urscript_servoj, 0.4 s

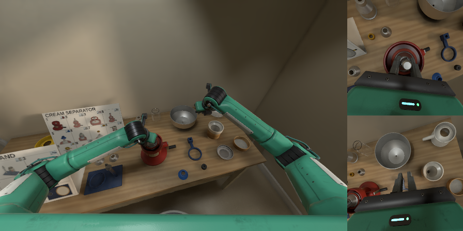R joints 50 32 -51 106 -140 90 43, 657 -156 258, 48 8 -88, 16 -99 0, 13. L joints 39 38 -59 121 -146 86 49, 528 131 166, 42 -13 -90, -28 -96 1, 27. Torso joints 750. Base. Camera 136 1 762, 70 0 -72, 1 -100 0
servoj([0.8753, 0.5657, -0.8820, 1.8455, -2.4472, 1.5752, 0.7434]) # right
rq_move(224) # right
servoj([0.6739, 0.6712, -1.0374, 2.1043, -2.5513, 1.4982, 0.8611]) # left
rq_move(192) # left
set_torso([0.750])
set_base([0.000, 0.000, 0.0000])

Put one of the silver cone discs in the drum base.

servoj([0.6731, 0.6712, -1.0377, 2.1028, -2.5514, 1.4969, 0.8606]) # left
rq_move(157) # left
set_base([0.000, 0.000, -0.0001])
